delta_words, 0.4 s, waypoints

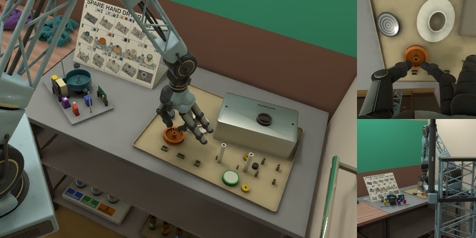R 71 901 840, 4 100 -2, 89 -4 -45, 19, tips 0 -22 175, 30 121 160, 0 20 178, -30 123 158. Base. Camera 1823, 7 72 69, 100 -9 0

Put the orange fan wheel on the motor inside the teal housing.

R left 1 down 4 tipaway 0 open 2t500499500i500503497m500501500r500501499 B499500500
